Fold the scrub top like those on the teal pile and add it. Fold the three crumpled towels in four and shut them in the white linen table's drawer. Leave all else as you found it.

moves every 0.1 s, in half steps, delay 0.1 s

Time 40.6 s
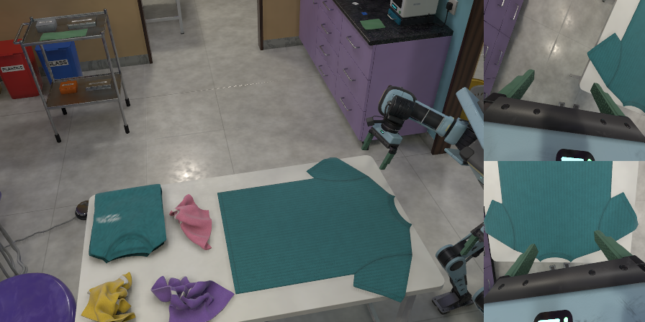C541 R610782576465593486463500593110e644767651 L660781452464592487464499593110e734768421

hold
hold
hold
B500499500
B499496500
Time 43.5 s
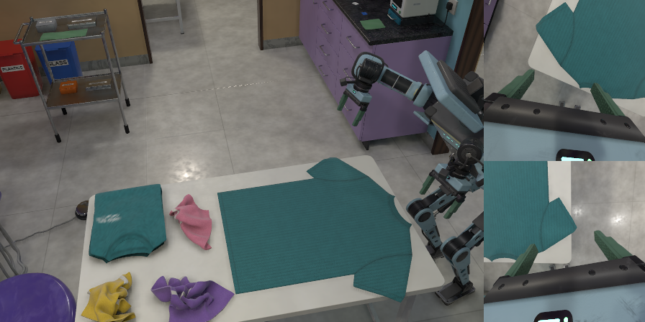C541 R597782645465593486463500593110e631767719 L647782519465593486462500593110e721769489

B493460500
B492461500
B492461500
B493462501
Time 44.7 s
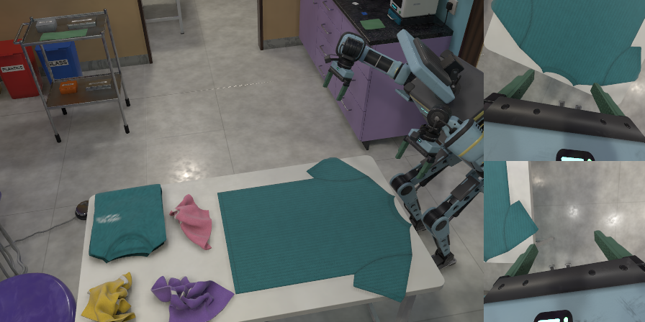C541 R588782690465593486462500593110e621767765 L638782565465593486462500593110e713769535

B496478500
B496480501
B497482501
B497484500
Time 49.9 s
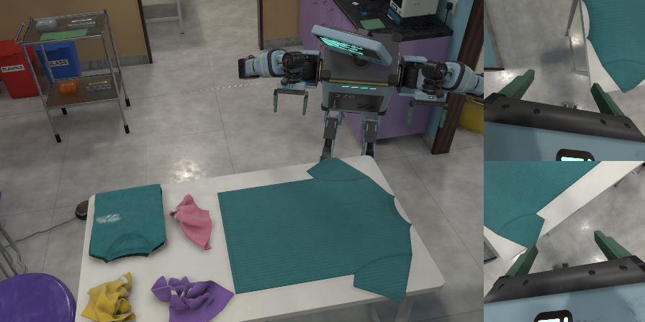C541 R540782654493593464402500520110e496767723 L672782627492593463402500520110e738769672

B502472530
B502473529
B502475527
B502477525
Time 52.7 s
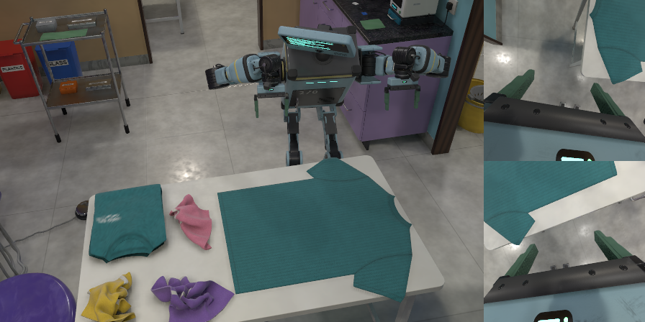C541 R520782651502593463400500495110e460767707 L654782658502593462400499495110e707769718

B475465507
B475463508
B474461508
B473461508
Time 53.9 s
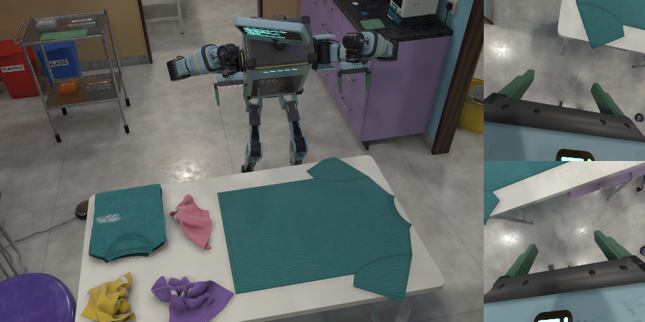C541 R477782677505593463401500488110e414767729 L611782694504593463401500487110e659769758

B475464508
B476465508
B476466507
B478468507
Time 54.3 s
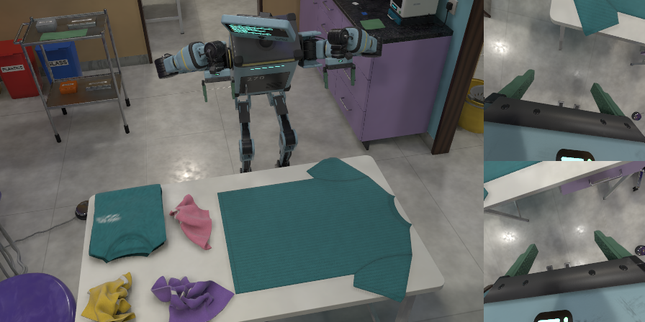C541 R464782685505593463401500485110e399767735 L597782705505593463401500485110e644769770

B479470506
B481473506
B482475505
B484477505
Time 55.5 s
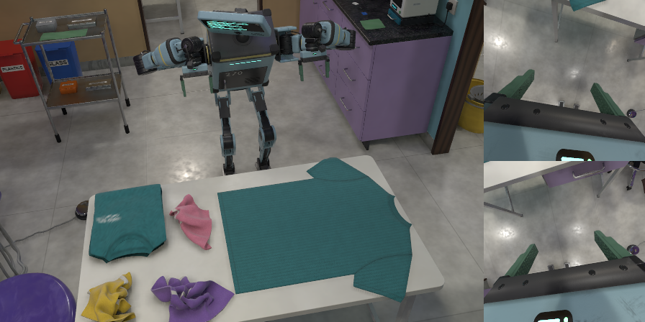C541 R440782697507593463402500482110e374767744 L573782722507593463402500481110e617769789

hold
B502500500
B509500500
B520501500
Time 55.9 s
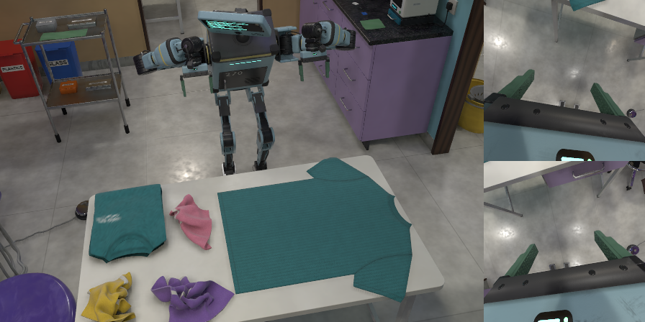C541 R441782697507593463402500482110e374767744 L573782722507593463402500481110e617769788

B532502499
B543502499
B552503499
B559503499
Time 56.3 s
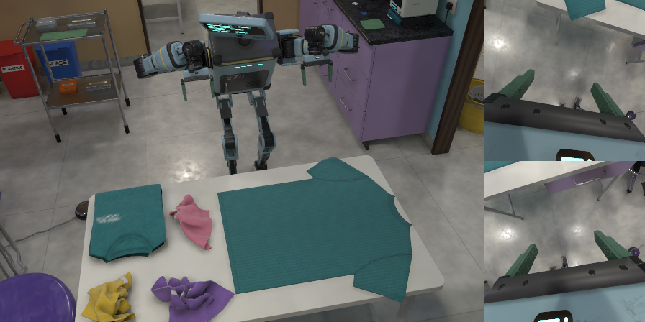C541 R443782685507593463402500482110e377767732 L576782710507593463402500482110e620769776

B563504498
B566504499
B566504499
B562503499
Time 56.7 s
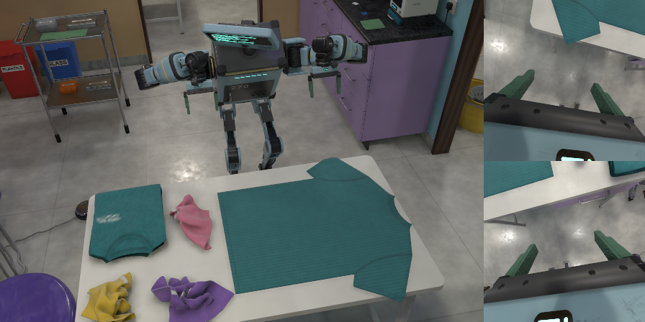C541 R448782663507593463402500482110e383767707 L581782687506593463402500482110e626769750

B557503498
B550503499
B542503499
B532502500
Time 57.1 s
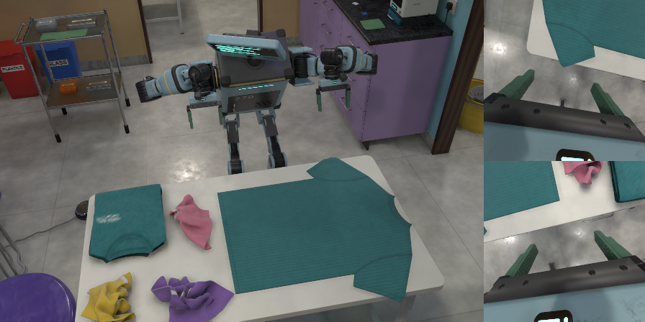C541 R454782634506593463402500483110e388767683 L587782658506593463402500482110e632769725

B520501500
hold
hold
hold
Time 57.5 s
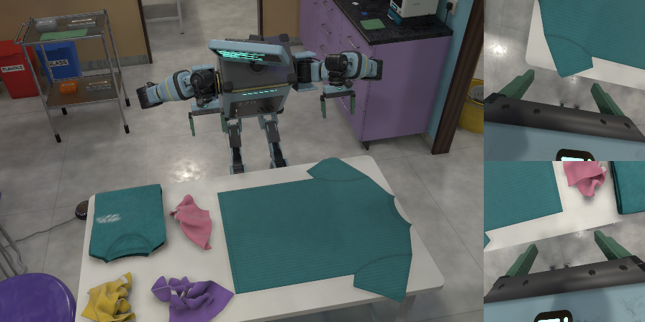C541 R457782625506593464402500483110e391767674 L590782648506593463402500482110e634769715

hold
hold
hold
hold
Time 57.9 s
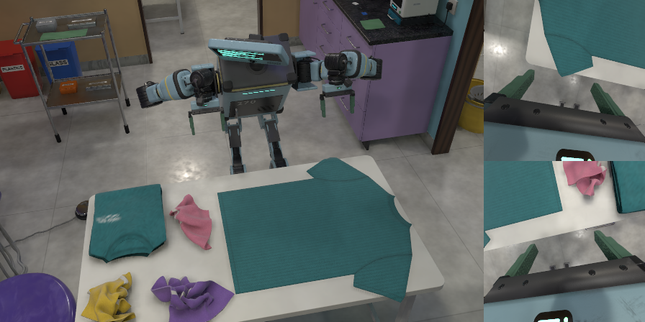C541 R456782626506593463402500483110e390767674 L589782649506593463402500482110e634769716

R503512488498500500494 L498512498498500500494
R508528473496500500482 L497528492496500500482
R514544455496500500500 L493544487496500500500
R516554445494500500487 L491554485494500500485
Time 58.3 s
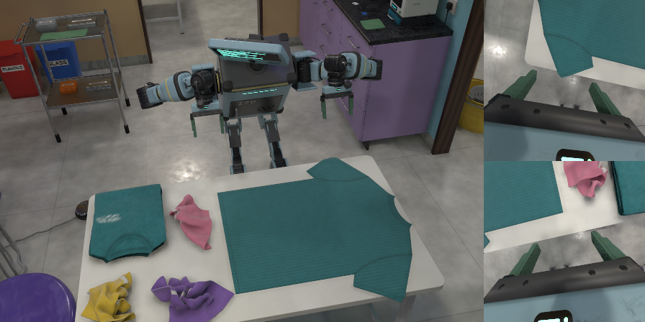C541 R457783624507592462402500483099e391768673 L589783649506592462402500482102e635770716

R519560441492500499500 L491558483492502499500
R519558439490500499488 L491558483492502497488
R519558439490500499500 L491558485492500497500
R517560441492500499488e515522483 L491560485492500499488e506524502
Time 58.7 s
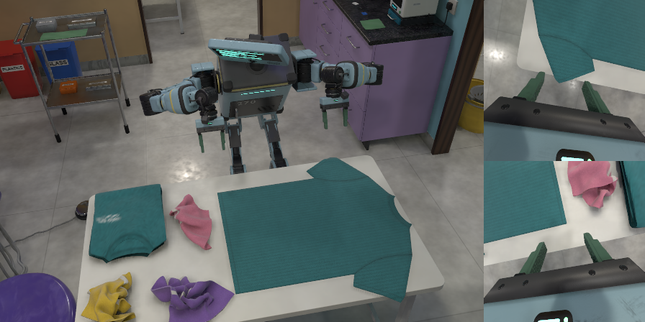C541 R462796611507590457402500483068e394774669 L587796645507590457401500483068e636776716

R517560441492500497500e517520483 L491560485492500499500e506520502
R519556441492500497494 L491556485494500500494
R514546453494500500500 L493546487494500500500
R511532467494500500500 L495534492
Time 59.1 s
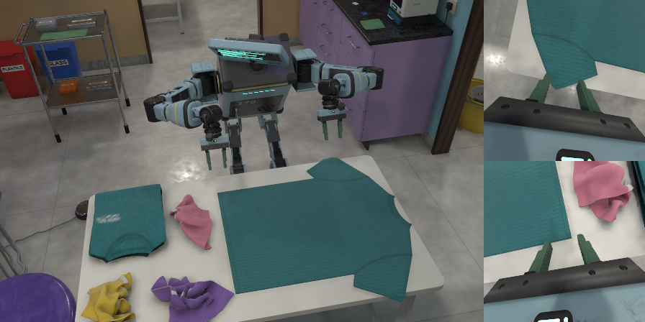C541 R466809598508588453401500483049e398779665 L585809642509588453402500482050e637781716

R505516482 L496518496
hold
hold
hold
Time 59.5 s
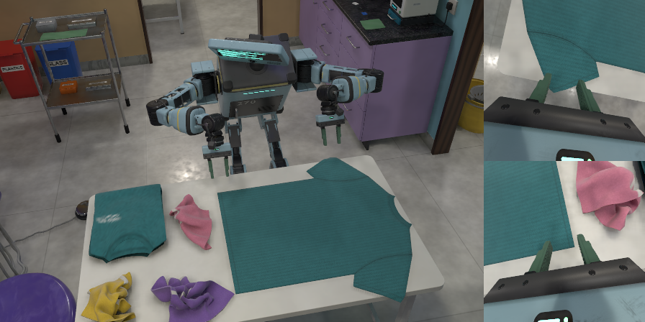C541 R467813594509587451401500483049e400781664 L585814640509587451402500482050e637783715

hold
R502512500 L502510500
R502524500 L504524500
R504538500 L504538498
R506548500 L504546498
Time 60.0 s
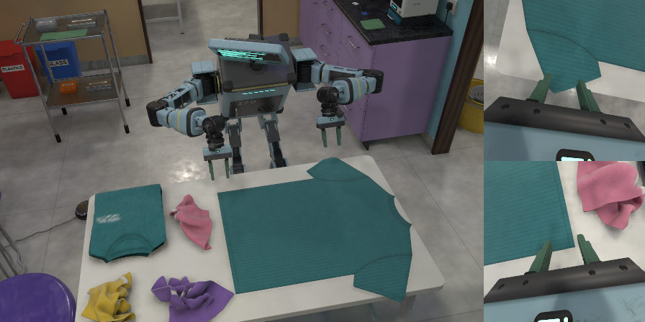C541 R468816594509587451401500483049e400783664 L585816640509587451402500482050e637785715

R506554502 L506554498
R506552500e498518500 L506554498
R506552500e502512498 L506552498
R506552500e504518496 L504550498
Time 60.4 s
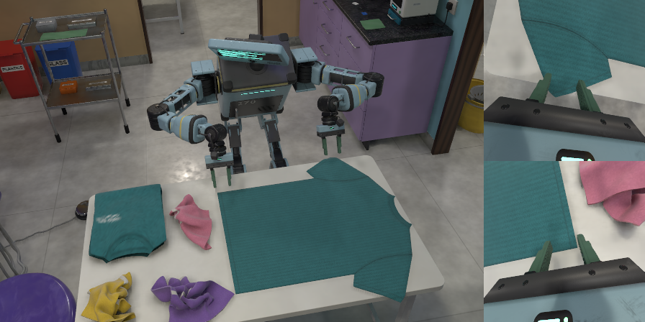C541 R469828594509587451401500483049e400787663 L586828640509587451402500482050e638790717

R506542502 L504542498
R504530502 L504530500
R502514500 L502514500
hold
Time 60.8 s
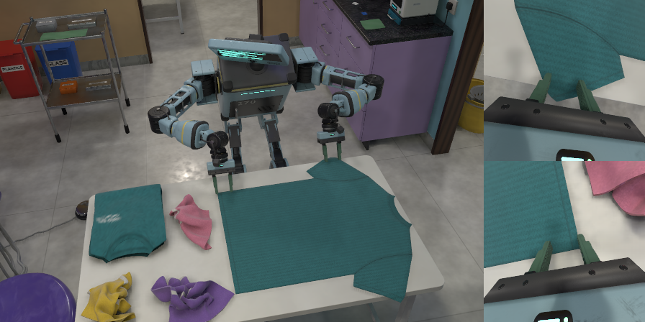C541 R470836594509587451401500483049e400791663 L587836639509587451402500482050e639793718

R500500500 L500500500
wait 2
R500502500 L500502500
R500504500 L500504500
hold
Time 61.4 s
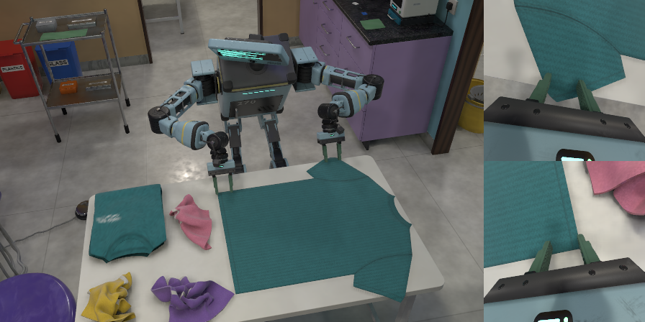C541 R470837594509587451401500483049e400791663 L587837639509587451402500482050e639794718

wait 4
R500502500 L500502500
L500504500
R500502500
R500502500
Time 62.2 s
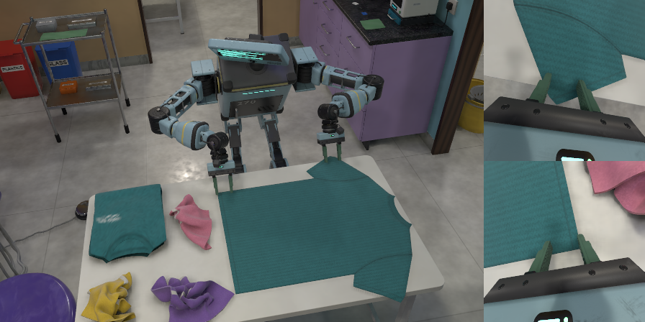C541 R470837594509587451401500483049e400791663 L587837639509587451402500482050e639794718

hold
hold
R500502500 L500504500
R500504500
L500504500
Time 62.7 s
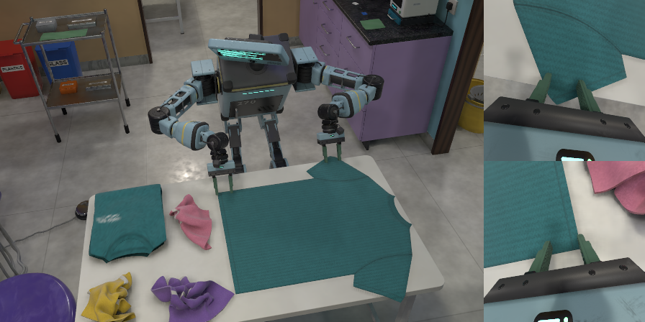C541 R470837594509587451401500483049e400792663 L587837639509587451402500482050e639794718

L500504500500502500500
hold
L500504500500500500500
Le498494498
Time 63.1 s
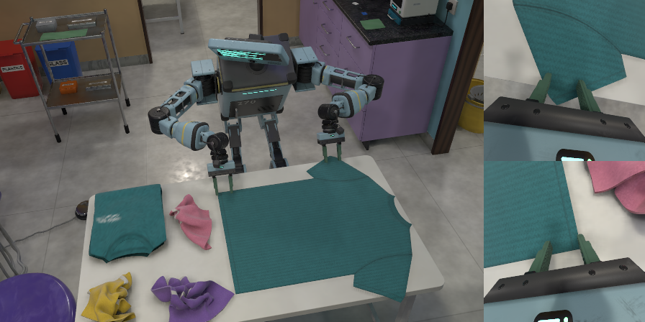C541 R470838594509586451401500483049e400792663 L587837639508587451401500483050e639794718

hold
hold
R500504500
hold
R500506500
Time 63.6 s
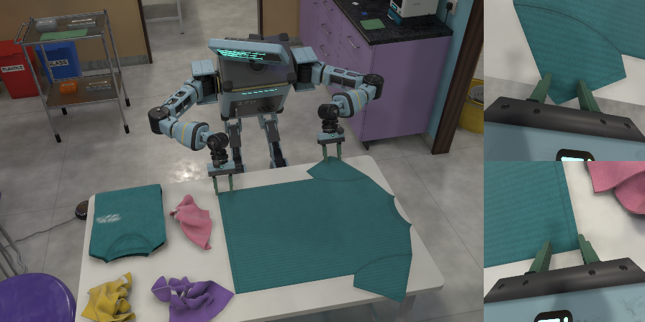C541 R470838594509586450401500483049e400792663 L587837639509586450401500483050e639793718

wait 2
R502504500502500500494 L498504500500500500493
R504504500502500500490 L496504500500500500490
R506504500500500500500 L494504498
R506504500500500500492 L494504498502500500492
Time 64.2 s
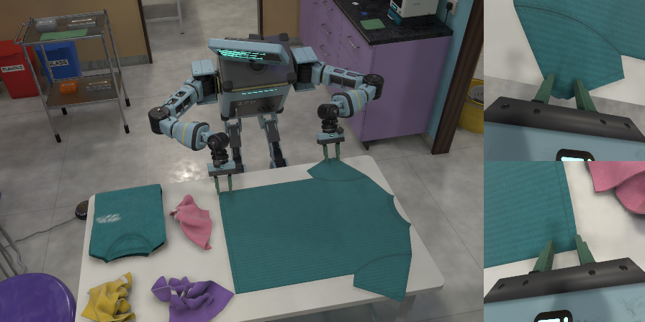C541 R470838594508587451401500483040e400792663 L587837639509586450402500483040e639793718

R506506500 L494504498
R506504500500500500495 L494504500500500500495
R508504501 L492504499
R506506500502500500494 L492504497502500500494
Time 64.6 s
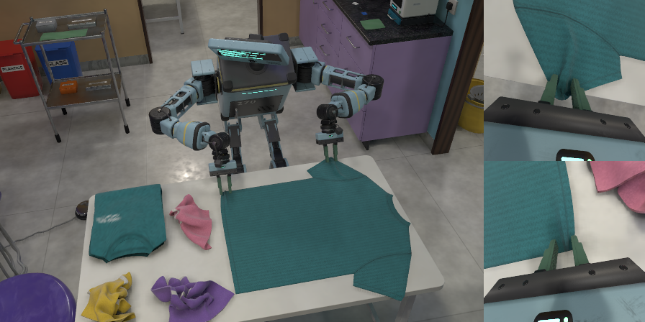C541 R471838595508586450401500483027e401792662 L586837639509586450402500483027e639793717

R506506500 L492504497
R506504500500500498494 L494504498500500500495
R506504500 L494504498
R506506500500500500495 L494504500500500500494
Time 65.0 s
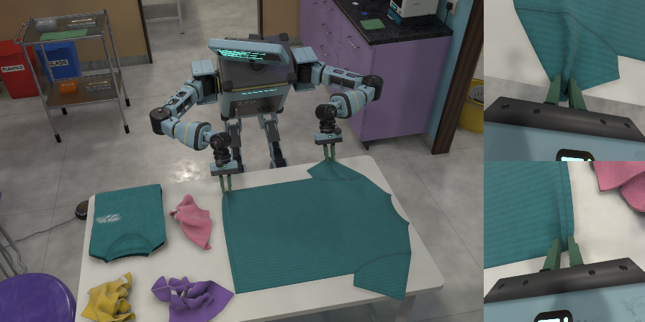C541 R473838595509586450401500483016e402792662 L584837639509586450402500482016e638793716

R508506501 L494504500
R508504501502500500496 L494504498502502500497
R506506500 L494504498
R506506498 L494504498500500500500
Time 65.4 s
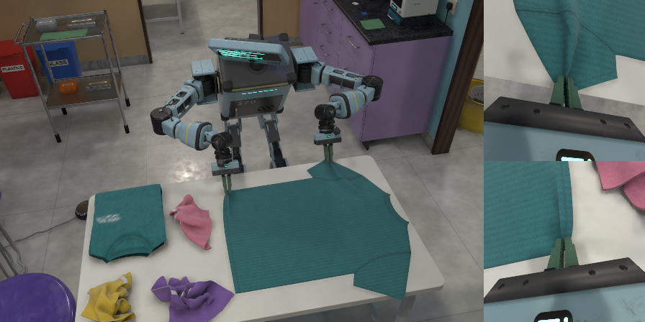C541 R474838595508586450401500483006e402792661 L583837639508587451401500483005e638793715

R506504500 L494504500
R506504500 L494504500
hold
L496504498
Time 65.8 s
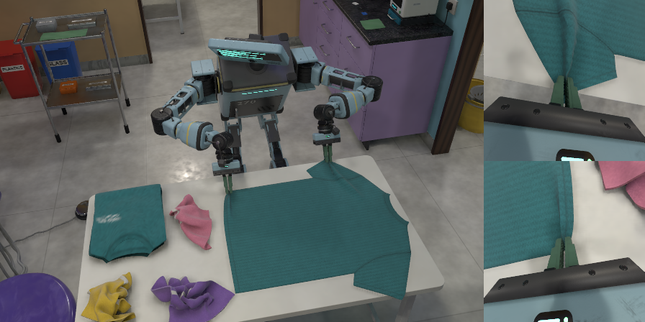C541 R475838595508586450401500483006e403792661 L582837639509586450401500483005e637794714

hold
hold
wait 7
R502498502502500500500 L498498502502500500500
R502490504504500500500 L498488506504500500500
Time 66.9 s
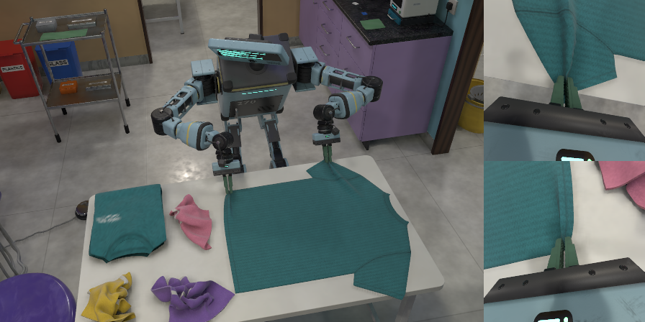C541 R475838595508587451401500483006e403792661 L582837639509587451401500483005e637794714

R499480508504500500500 L497476512506500500495
R497474514506500500500 L499468518506500500500
R496478526508500501500 L496472526506500500500
R495486536508500501500e485484509 L495478532508500501500
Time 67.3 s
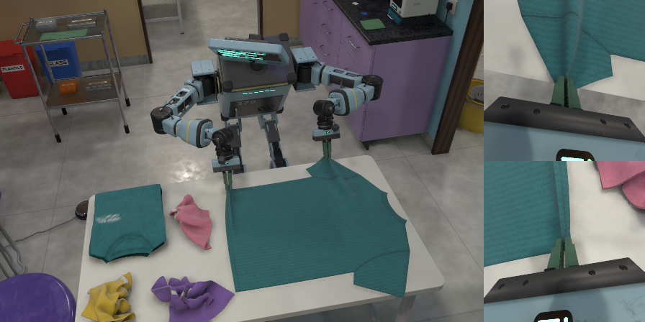C541 R475834598508589454401500483005e403790661 L582832642508588454401500483004e637792714

R495492540508500501500 L495480536508500501500
R495492540508500501500 L495480536508500501500
R495490540508500501500 L495482536508500501500e507482511
R493490538508500501500 L495482536508500503500
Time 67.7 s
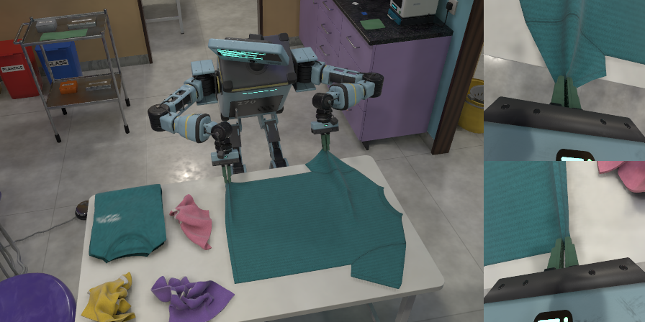C541 R473832605507591458401500483005e400788663 L580828648508591458401500483004e638789716

R495492540508500503500 L495484538508500501500
R495494540508500503500 L493486538508500501500
R495496540508500501500 L493490536508500501500
R493496540506500500500 L495492536508500501500
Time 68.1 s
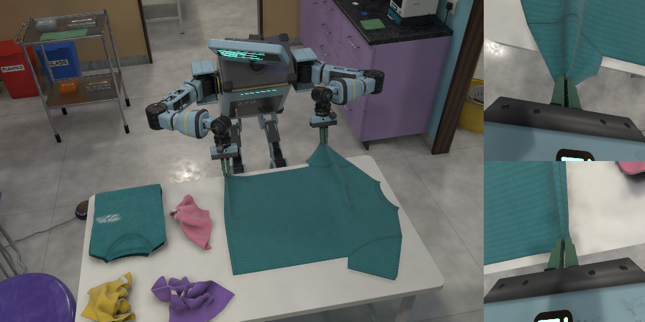C541 R472830614506593463401500483005e398787664 L579825656506593463401500483004e639786718

R495496542506500500500e485490511 L495494538506500500500
R495496542508500501500 L495496538506500500500
R495496542508500501500 L495494538508500501500
R493498540506500500500 L495494538508500501500
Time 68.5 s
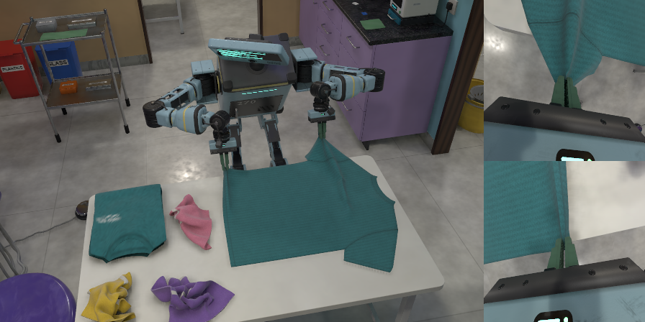C541 R470829623506595468401500483005e395786666 L577823665506595468401500483004e640785720

R495498540506500500500 L495494538506500500500
R495496542508500501500 L495494538506500502500
R495496542508500503500 L495494536508498503500
R495498540506500502500 L493494536508500501500
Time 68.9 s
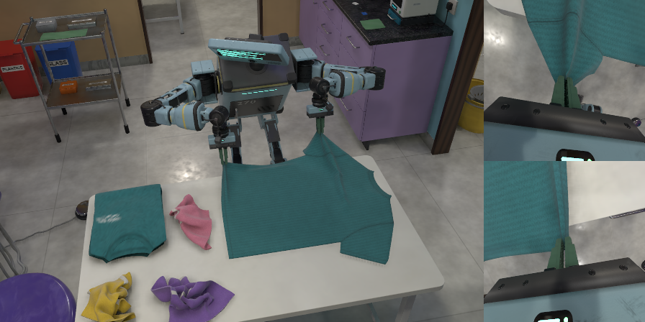C541 R469828632505596473401500483005e392785668 L576822673504596473401500483004e641784722

R495498532506500500500 L494496530
R496498522 L496496522504500500500
R499498512 L499498512
R500500504
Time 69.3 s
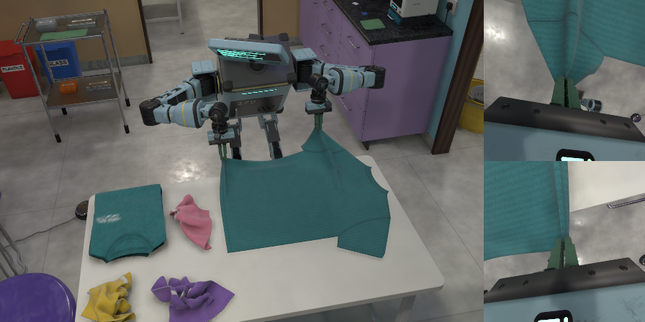C541 R468828638504597476401500483005e391785669 L575821679504597476401500483004e641784723

hold
hold
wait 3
R500496494502500500500 L501492490502500500500
R501492488504500500500 L504482478
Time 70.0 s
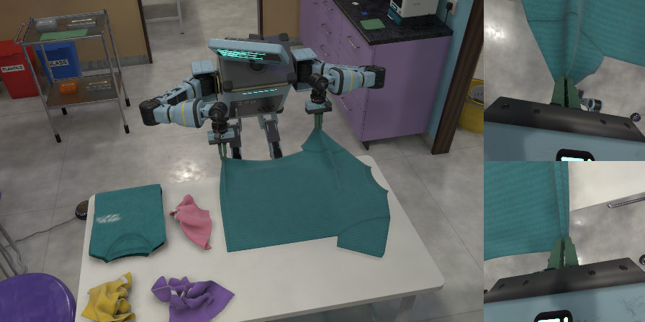C541 R468828638504597476401500483005e391785669 L575821679504597477401500483004e641784723

R503488482506500500500e504498494 L505472462506500500500e489482483
R504486476508500501500e517484489 L508464454508500501500
R504484474508500503500e519482487 L508460450508500501500
R504482474508500503500 L508460450506500500500
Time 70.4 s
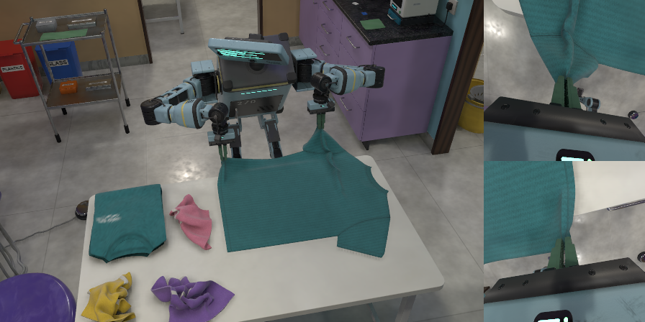C541 R468825634504598481401500483006e393784668 L576815671503598481401500483004e639781719

R504482474506500500500 L506458450506500500500
R502484472506500500500 L506462450506500500500
R504488472508500501500 L508470446506500500500e474480470
R504490470510500501500 L509480441508500501500e476476474
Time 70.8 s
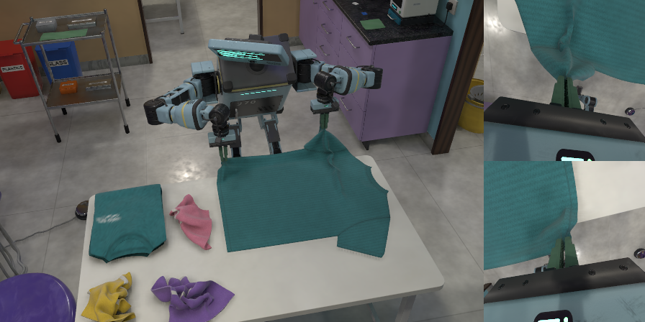C541 R469822628503599486401500483006e397782665 L578806660502599486401500483004e635778713

R504494470510500503500 L509486439508500501500e474468476
R504494470510500503500 L509486439506500500500
R505494468508500501500 L509484439504500500500
R504496470508500501500 L509488439506500500500
